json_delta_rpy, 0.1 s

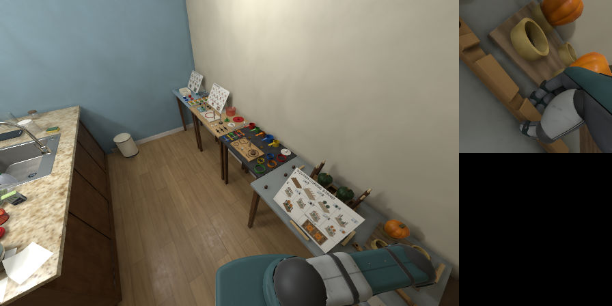R 115 -658 17, -21 -5 -98, 36 -93 -3, 19, tips 15 29 124, 24 63 125, 6 63 125. Base. Camera 23 166 1033, 73 -6 -68, -8 -100 0

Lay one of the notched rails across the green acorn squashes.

{"arm": {"grip": 0.04}}
